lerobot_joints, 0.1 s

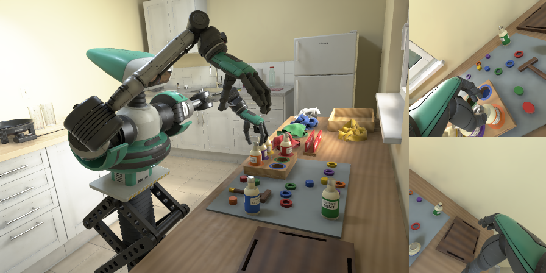R joints 123 38 -69 90 -101 102 -131, 533 -141 381, -1 0 -100, 100 0 -1, 96, tips 15 -12 123, 21 106 124, 4 106 125, -13 107 122, -28 104 102. L joints 106 97 -82 141 73 -71 47, 413 292 148, 3 -1 -100, -100 0 -3, 32, tips 15 -23 125, 24 -70 126, 7 -69 125, -10 -40 61, -22 -40 54. Torso joints 205. Base. Camera 789 -793 509, -48 84 -27, 88 47 -8
{"right_j1.pos": 123.0, "right_j2.pos": 38.3, "right_j3.pos": -69.1, "right_j4.pos": 90.4, "right_j5.pos": -100.6, "right_j6.pos": 102.2, "right_j7.pos": -130.9, "right_grip.pos": 100, "right_thumb_x.pos": 14.9, "right_thumb_y.pos": -12.0, "right_thumb_z.pos": 123.1, "right_index_x.pos": 21.1, "right_index_y.pos": 105.6, "right_index_z.pos": 124.2, "right_middle_x.pos": 4.0, "right_middle_y.pos": 106.3, "right_middle_z.pos": 125.3, "right_ring_x.pos": -12.5, "right_ring_y.pos": 106.7, "right_ring_z.pos": 121.6, "right_little_x.pos": -28.1, "right_little_y.pos": 104.4, "right_little_z.pos": 102.2, "left_j1.pos": 106.0, "left_j2.pos": 97.2, "left_j3.pos": -82.3, "left_j4.pos": 141.0, "left_j5.pos": 72.9, "left_j6.pos": -71.3, "left_j7.pos": 47.3, "left_grip.pos": 33, "left_thumb_x.pos": 14.9, "left_thumb_y.pos": -22.8, "left_thumb_z.pos": 124.7, "left_index_x.pos": 23.5, "left_index_y.pos": -69.7, "left_index_z.pos": 125.9, "left_middle_x.pos": 6.5, "left_middle_y.pos": -69.3, "left_middle_z.pos": 125.4, "left_ring_x.pos": -9.8, "left_ring_y.pos": -40.2, "left_ring_z.pos": 60.9, "left_little_x.pos": -21.8, "left_little_y.pos": -39.9, "left_little_z.pos": 54.5, "t1.pos": 204.7, "forward.pos": 0.0, "left.pos": 0.0, "turn_left.pos": 0.0}

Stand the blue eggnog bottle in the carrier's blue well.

{"right_j1.pos": 123.0, "right_j2.pos": 38.3, "right_j3.pos": -69.2, "right_j4.pos": 90.3, "right_j5.pos": -100.7, "right_j6.pos": 102.1, "right_j7.pos": -131.0, "right_grip.pos": 100, "right_thumb_x.pos": 14.9, "right_thumb_y.pos": -12.0, "right_thumb_z.pos": 123.1, "right_index_x.pos": 21.1, "right_index_y.pos": 105.6, "right_index_z.pos": 124.3, "right_middle_x.pos": 3.9, "right_middle_y.pos": 106.3, "right_middle_z.pos": 125.3, "right_ring_x.pos": -12.6, "right_ring_y.pos": 106.7, "right_ring_z.pos": 121.6, "right_little_x.pos": -28.2, "right_little_y.pos": 104.3, "right_little_z.pos": 102.2, "left_j1.pos": 105.6, "left_j2.pos": 86.2, "left_j3.pos": -80.5, "left_j4.pos": 139.7, "left_j5.pos": 71.2, "left_j6.pos": -75.3, "left_j7.pos": 54.5, "left_grip.pos": 32, "left_thumb_x.pos": 14.5, "left_thumb_y.pos": -24.1, "left_thumb_z.pos": 124.2, "left_index_x.pos": 23.5, "left_index_y.pos": -70.4, "left_index_z.pos": 125.9, "left_middle_x.pos": 6.5, "left_middle_y.pos": -69.3, "left_middle_z.pos": 125.4, "left_ring_x.pos": -9.8, "left_ring_y.pos": -40.2, "left_ring_z.pos": 62.1, "left_little_x.pos": -20.7, "left_little_y.pos": -38.7, "left_little_z.pos": 58.2, "t1.pos": 204.7, "forward.pos": 0.1, "left.pos": 0.0, "turn_left.pos": 0.0}
